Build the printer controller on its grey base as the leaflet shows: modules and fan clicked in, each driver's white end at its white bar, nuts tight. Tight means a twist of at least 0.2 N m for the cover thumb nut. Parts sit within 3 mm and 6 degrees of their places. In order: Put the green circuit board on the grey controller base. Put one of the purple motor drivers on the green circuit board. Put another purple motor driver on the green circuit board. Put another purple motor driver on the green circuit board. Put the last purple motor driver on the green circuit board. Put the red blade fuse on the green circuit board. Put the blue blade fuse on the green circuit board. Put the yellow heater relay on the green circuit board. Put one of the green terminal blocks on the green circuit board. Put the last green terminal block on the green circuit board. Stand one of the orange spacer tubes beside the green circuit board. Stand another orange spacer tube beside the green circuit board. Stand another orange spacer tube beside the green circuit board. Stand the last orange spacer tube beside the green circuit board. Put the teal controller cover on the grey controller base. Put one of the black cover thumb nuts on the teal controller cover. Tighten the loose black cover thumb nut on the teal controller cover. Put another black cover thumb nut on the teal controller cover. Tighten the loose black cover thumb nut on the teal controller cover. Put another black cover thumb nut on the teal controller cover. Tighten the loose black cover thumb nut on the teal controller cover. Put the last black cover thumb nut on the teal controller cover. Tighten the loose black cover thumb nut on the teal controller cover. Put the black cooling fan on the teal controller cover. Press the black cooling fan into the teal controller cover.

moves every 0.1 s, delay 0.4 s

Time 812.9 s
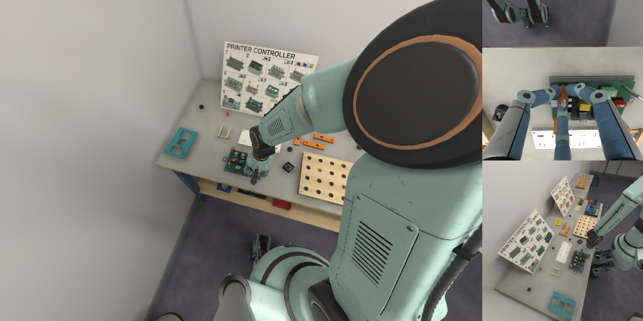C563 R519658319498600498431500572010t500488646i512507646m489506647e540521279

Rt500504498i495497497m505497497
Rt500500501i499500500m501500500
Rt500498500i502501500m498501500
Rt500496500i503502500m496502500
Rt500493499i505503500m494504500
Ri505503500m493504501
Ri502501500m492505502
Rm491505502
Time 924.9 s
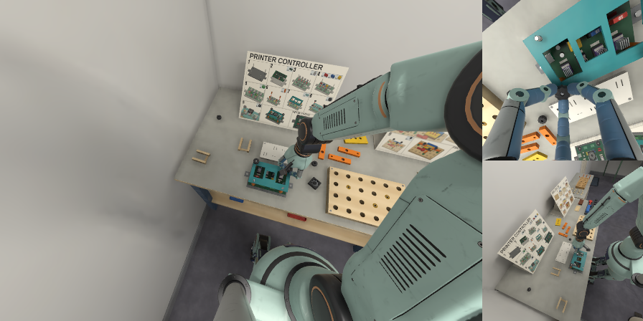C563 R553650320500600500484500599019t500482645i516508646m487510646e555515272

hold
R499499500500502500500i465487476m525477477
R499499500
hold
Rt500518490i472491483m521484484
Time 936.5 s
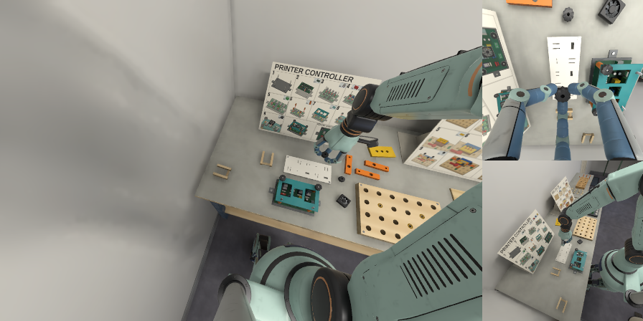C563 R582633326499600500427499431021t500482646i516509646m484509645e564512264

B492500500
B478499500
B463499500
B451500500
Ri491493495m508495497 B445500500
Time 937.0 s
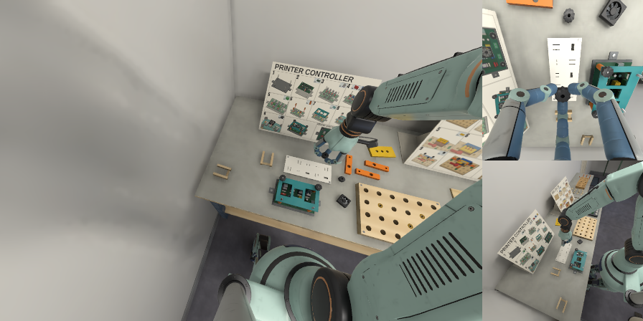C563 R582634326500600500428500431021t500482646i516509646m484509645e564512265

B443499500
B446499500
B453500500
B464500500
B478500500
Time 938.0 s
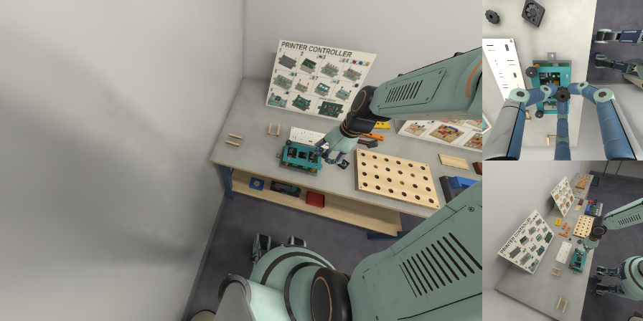C563 R582633326500600500427500431021t500482646i516509646m484509646e564512266

hold
hold
R498505494500490500500
R496511488500481499500
R497515491500486499500
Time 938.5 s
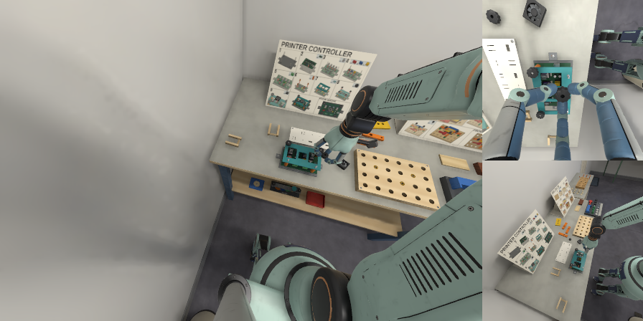C563 R582634326500600500427500431021t500482646i516509646m484509646e564512265

R499516497
R500513500499499500500
R500510501i490494495m509495495
hold
hold
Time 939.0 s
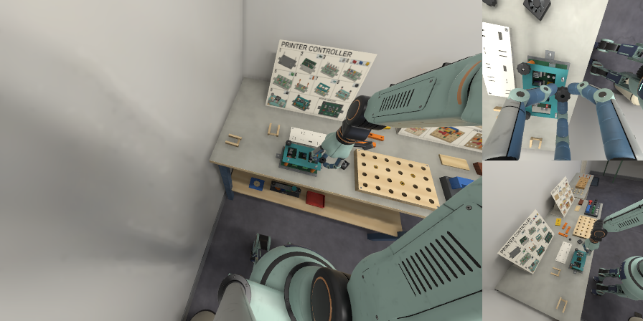C563 R581639323501600500441500419021t500482646i516508646m484509646e564513266

hold
hold
hold
hold
R500500501
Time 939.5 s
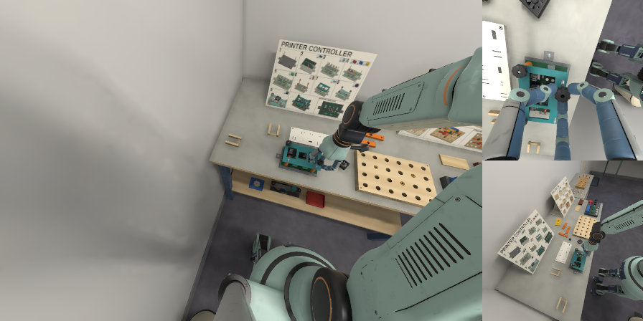C563 R581642323501600499442500419021t500482646i516509646m484509646e565514269

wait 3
R500504499
R500508499501500500500
R500509500
R500507500
R500504499
hold
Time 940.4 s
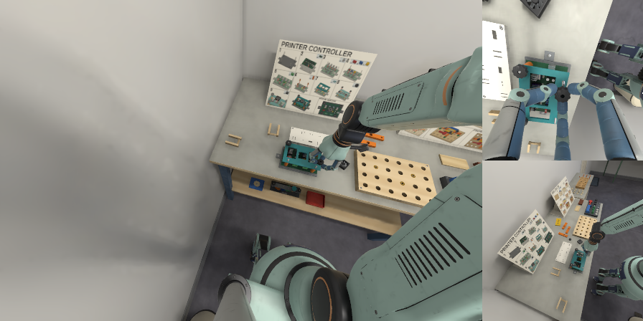C563 R581643323501600499442500419021t500482646i516509646m484509646e565515269

hold
hold
R500503500500494500500
R500506500499489500500
R499505500499491500500
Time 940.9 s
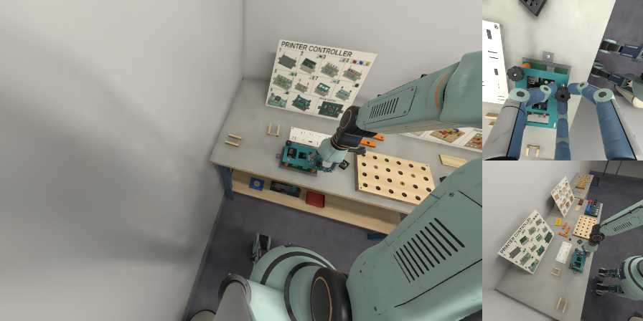C563 R581646323501600500442500419021t500482646i516509646m484509646e565515271

R499503500
R499502499
R499502499
R500502500
R500502500
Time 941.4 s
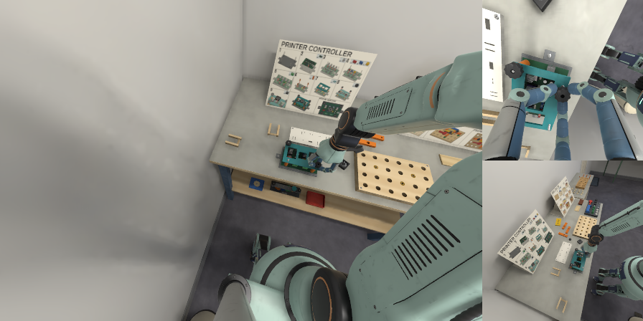C563 R581647323501600499451500413021t500482646i516509646m484509646e566516272

R500503500
R500504500
R500503500
hold
hold
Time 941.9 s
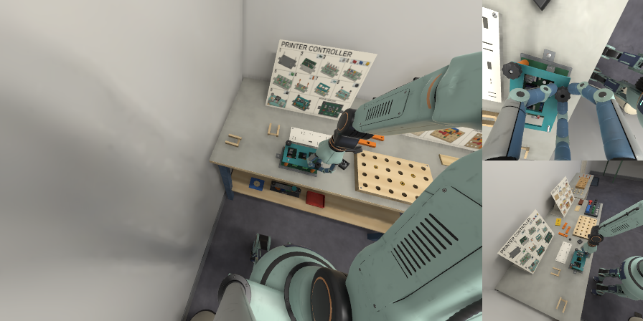C563 R581648323501600499451500413021t500482646i516509646m484509646e566517273

R500501500
R500503500500504500500
R500503500501525501500
R499501500501547501500
R499501500500557501500i490495495m507494496
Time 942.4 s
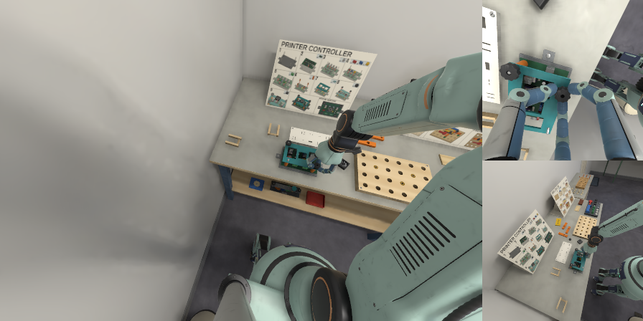C563 R581650323501600499451500413021t500482646i516509646m484509646e566517273

R499501501500559500500
R500501501500560500500
R500501501500559501500
R500501501499559501500
R500501501499560500500
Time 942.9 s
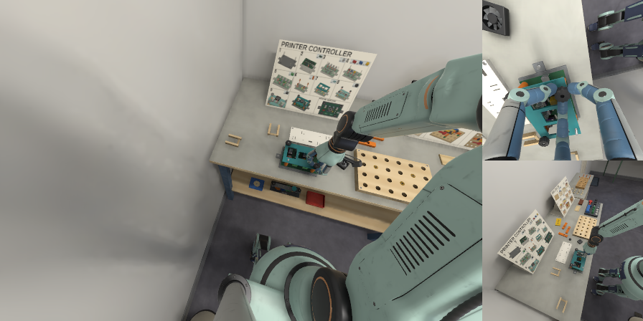C563 R581650323500600500407500464021t500481646i516508646m485509645e566518274

R500501501500560500500
R500501500500559500500
R501501500500560501500
R501501500500560501500
R501501500500559500500
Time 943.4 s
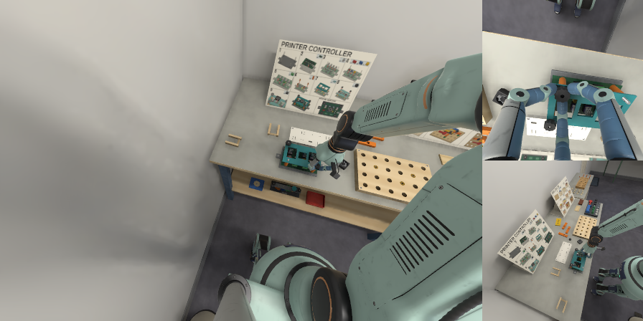C563 R581650323500600500427500568021t500481646i516508646m484508645e566518274

R501501500499560500500
R500501500499560500500
R500501499500560500500
R500501499500560500500
R500501499500561500500
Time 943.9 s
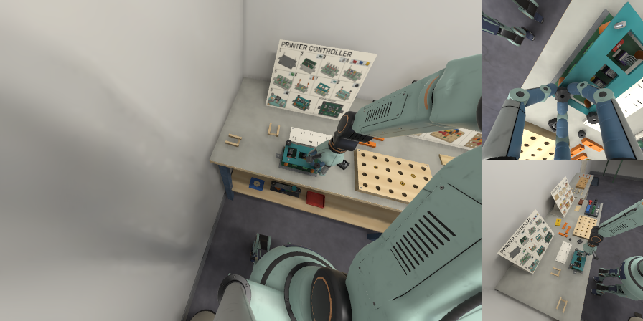C563 R581650323500600500528500596021t500481646i516508646m484509645e567518274

R500501499500560500500
R500501499500560500500
R500501499500559501500
R499501499500559501500
R499501499499559500500
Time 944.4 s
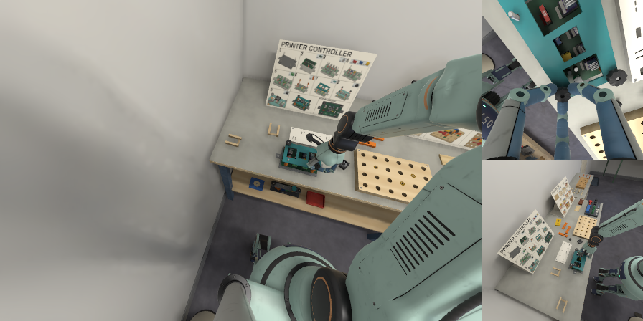C563 R581650323500600500599500516021t500482646i516508646m484509645e566518274

R499501499499559500500
R499501500499559500500
R499501500499556500500t500507497i492497497m505496498
R499500499500535500500t500502499i497499499m502499499
R499500499500513500500t500499500i501500500m499500500
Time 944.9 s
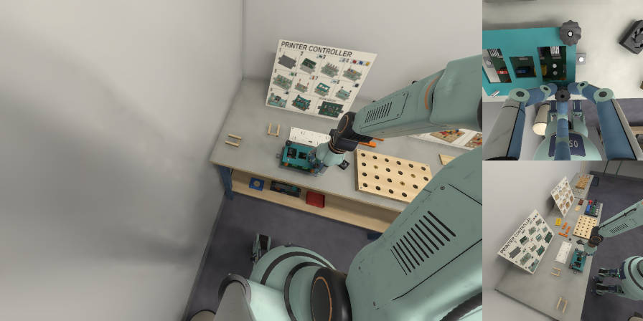C563 R581651322500600500558500419021t500482646i516508646m484509645e566518274

Rt500497500i503501500m497502500
Rt500497500i503502500m496502500
R500500500m497501500
hold
Rt500498500i501502500m499501500
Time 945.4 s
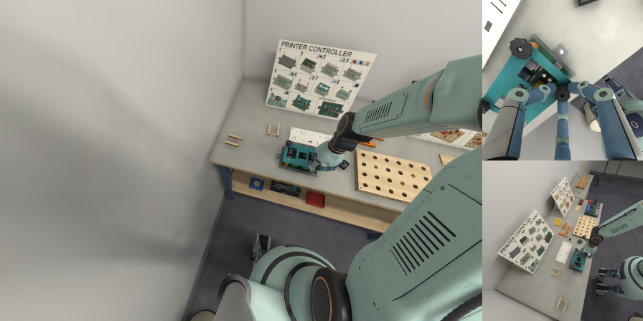C563 R581650322500600500497500400023t500480646i518508646m484509645e566517274

Rm498501501
Rm498502501
hold
Ri501501500
hold
R500500500500496500500
R500498500500475500500
R500497500500453500500
R501498500500443500500
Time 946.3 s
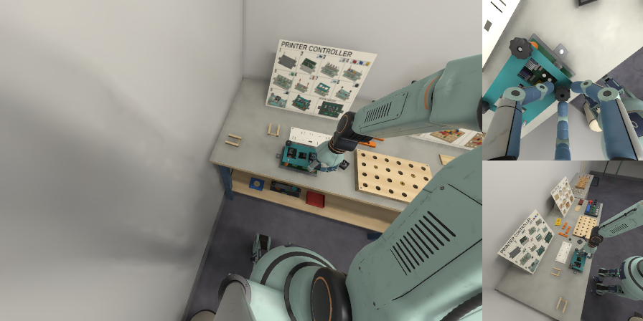C563 R581650322500600500497500400033t500476646i521512646m479512646e566517274

R501499500501440500500
R501500500501440500500
R500500499500441500500
R500500500500440500500
R501500501500441500500
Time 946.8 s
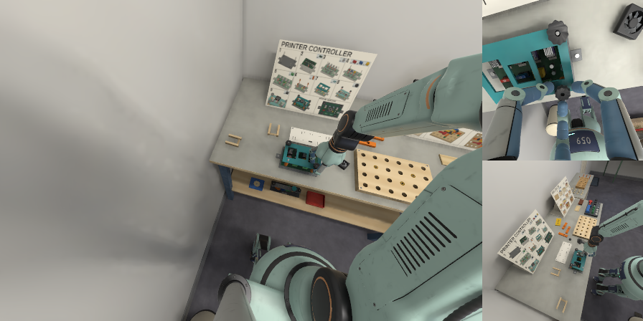C563 R581650322500600500562500422033t500476646i522512646m479512646e566517273

R501500501500441500500
R500500500501442500500
R500500500501440500500
R500500501500440500500
R500500501500441500500
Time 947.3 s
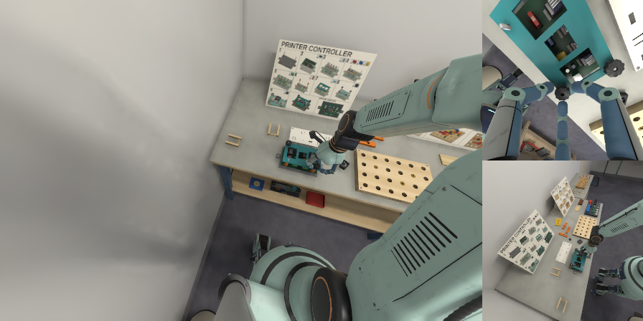C563 R581649323500600500598500522033t500476646i522512646m479512646e566517273

R500501501500441500500
R499500500500441500500
R499500500501441500500
R499500500501440500500
R500500500500440499500
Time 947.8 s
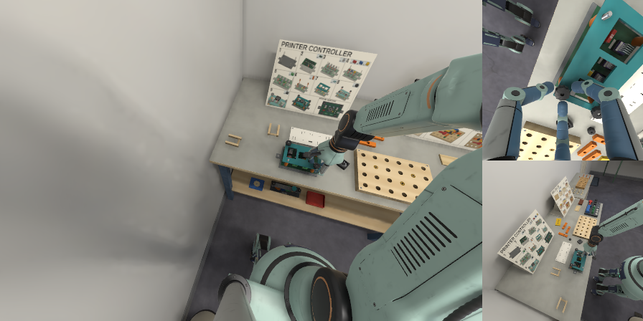C563 R581649323500600500522500597033t500476646i522512646m479512646e566517273

R500500500500441499500
R499500500500441500500
R499500500500442500500
R500500500501441500500
R500500499501440500500
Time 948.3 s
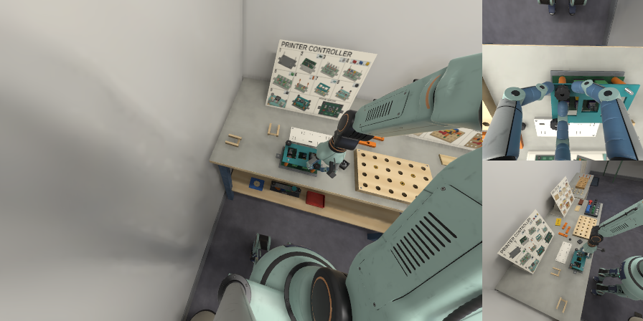C563 R581649323500600500422500562033t500476646i522512646m479512646e566517273

R500500499500441500500
R500500499500441500500
R500500500500444500500t500504500i497498500m504498500
R500500500501466500500
R500500500501488500500i497498500m504498500
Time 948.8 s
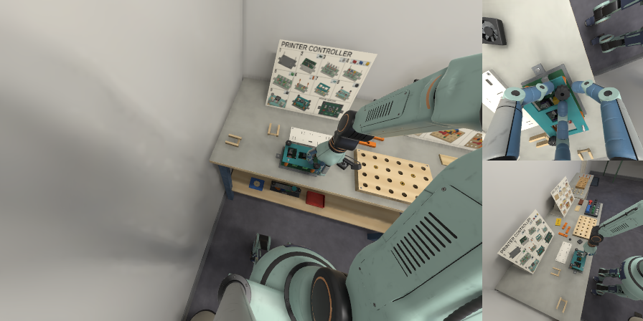C563 R581650323500600500410500457033t500476646i522512646m479512646e566517273

Rt500504500i496498500m504497500
Rt500504500m504498500
Rt500499500i496498500m504497500
Rt500501500i499500500m501499500
Rt500504498i495497497m505497497
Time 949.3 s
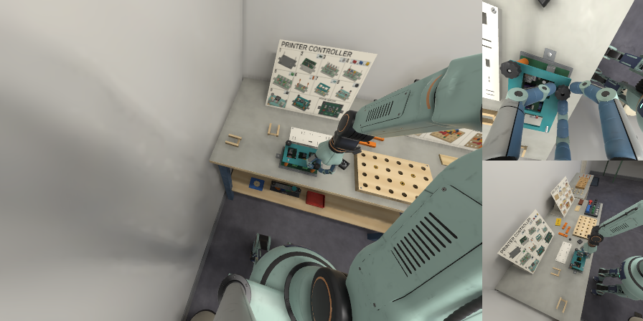C563 R581649323499600500454500411026t500479646i519511646m482510646e566517273

Rt500509497i492495496m508495495
Rt500510496i489494495m511494494
R500500500500504500500m510494495
R500500500499525500500
R500500500499547500500
R500500500500557500500
R500500500500559500500
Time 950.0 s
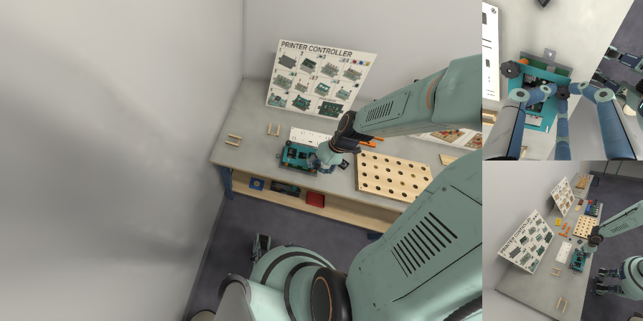C563 R581650323499600500454500411021t500481646i517509646m485509646e566517273

R500500500499559500500
R500500500499559500500
R500500500500560500500
R500500500500560500500
R500500500500559501500
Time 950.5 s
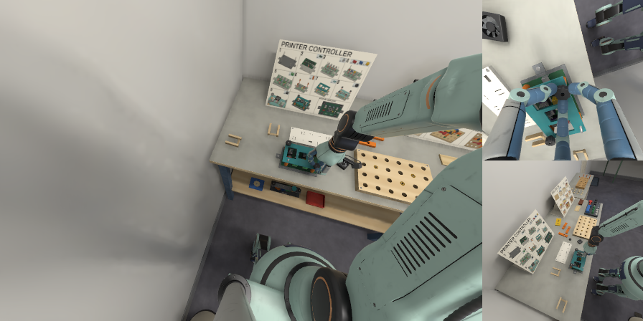C563 R581650323500600500404500473021t500481646i516509646m485509646e566517273

R500500500500560501500
R500500500499559500500
R500500500499560500500
R500500500500559500500
R500500499500560500500
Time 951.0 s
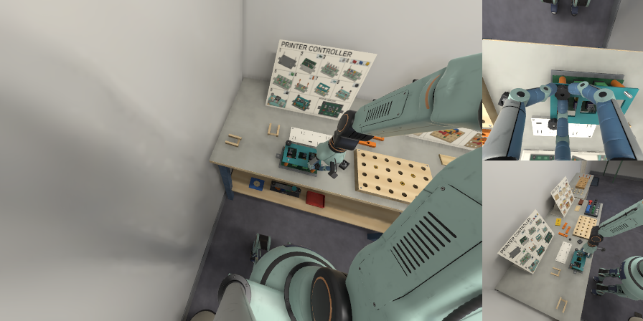C563 R581650323500600500434500575021t500481646i516509646m485509646e566517273

R500500499500559500500
R500500500500560500500
R500500500500559501500
R500500499500560501500
R500500499500560500500
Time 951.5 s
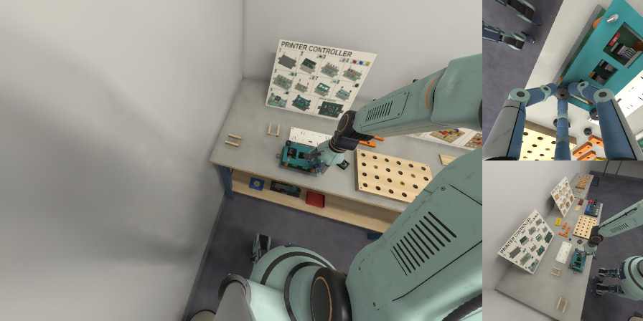C563 R581650323500600500538500593021t500481646i516509646m485509646e566517273

R499500500500560500500
R499500500499559500500
R499500500499560500500
R499500500500560500500
R500500500500560500500
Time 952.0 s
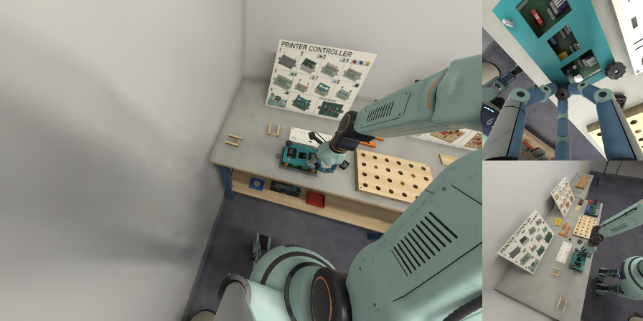C563 R581650322500600500600500505021t500481646i517509646m485509646e566517273

R500500500500559500500m508493495
R499500500499555500500t500506497i492496496m506495496
R499500500499534500500t500502499i497498499m502498499
R500500500500513500500t500499500i501501500m499501500
R500499500t500497500i503502500m497502500
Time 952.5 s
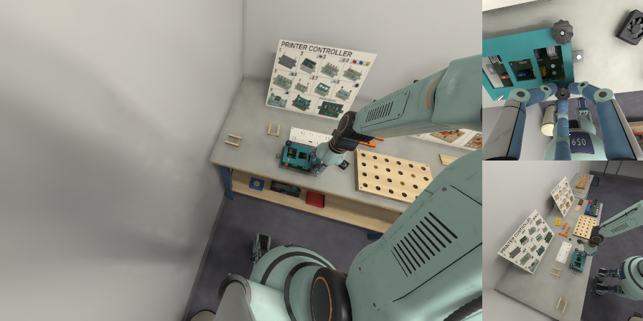C563 R581650322500600500548500412021t500481646i517509646m485509646e566517273

Rt500495500i504503500m496503500
R500500500500500500500t500495500i504503500m495503500
Rt500497500i502502500
hold
hold
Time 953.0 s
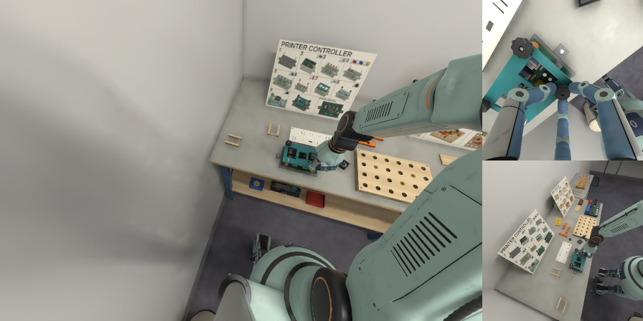C563 R581650322500600500497500400024t500479647i518510647m484510646e566517273

Rm499500500
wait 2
R500500500500475500500
R500501499500450500500
R501501499500441500500
R501500500501442500500
R501499501501442500500
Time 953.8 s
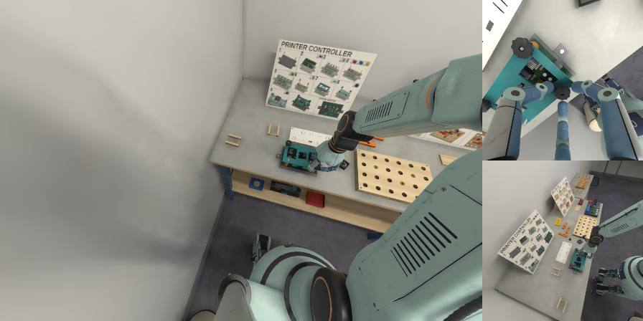C563 R581650322500600500497500400034t500475646i521512646m479512646e566517273

R501500500500441500500
R501500500500441500500
R500500501500441500500
R500500501501441500500
R500500500501441500500
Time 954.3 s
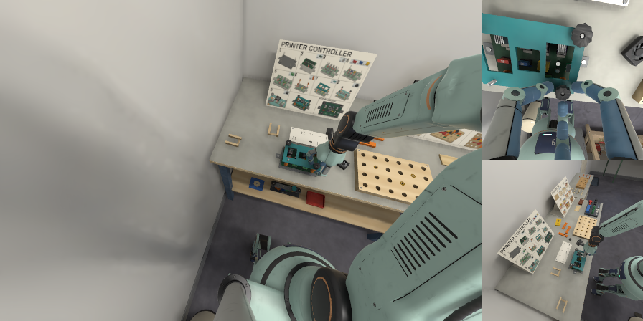C563 R581650322500600500585500447034t500475646i521513646m479512646e566517273

R500500500500440500500
R500500501500440500500
R500500501500440500500
R500500500500441500500
R499500500501441500500
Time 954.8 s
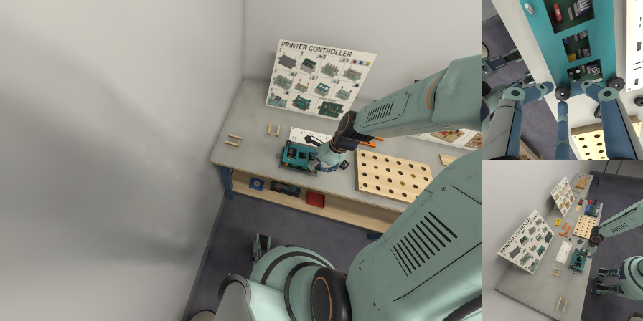C563 R581650323500600500585500552034t500475646i521513646m479512646e566517273

R499500501501441500500
R500500501500440499500
R500500500500441499500
R499500500500441500500
R499500500500440500500
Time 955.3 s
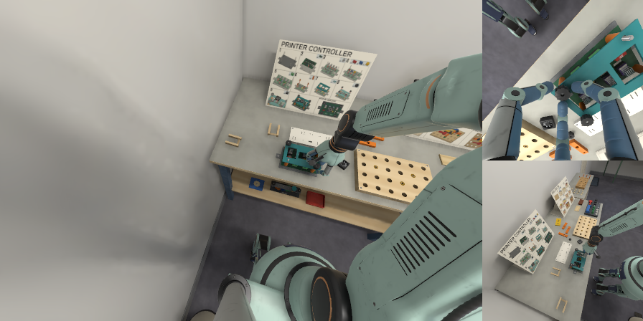C563 R581650323499600500489500599034t500475646i521513646m479512646e566517273

R499500499501440500500
R500500499501441500500
R500500499500441500500
R500500500500441500500
R500500500500440500500
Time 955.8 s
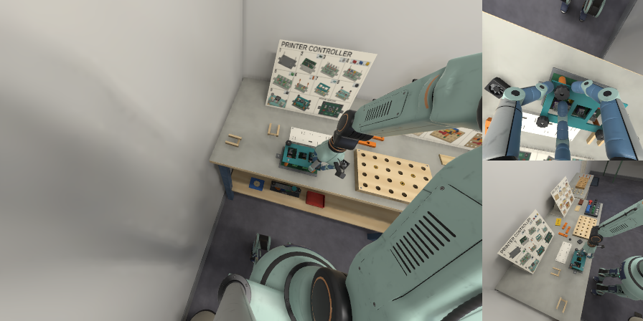C563 R581650323500600500406500533034t500475646i521513646m479512646e566517274

R500500499501445499500t500505500i496498500m504498500
R500500499501467500500
R500500500500488500500t500505500i496497500
Rt500505500i496497500m504498500
Rt500499500i496497500m504498500
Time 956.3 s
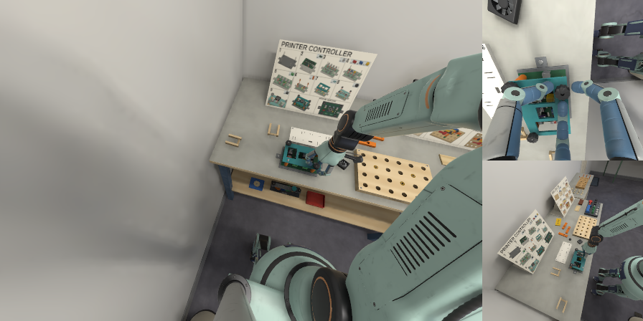C563 R580650323499600499429499429034t500475646i521513646m478512646e566517273

Ri500499500m504498500
Ri500500499m504497500
Rt500504499i496498498m502498499
Rt500508497i491495496m506496496
Rt500507498i492496497m505497497
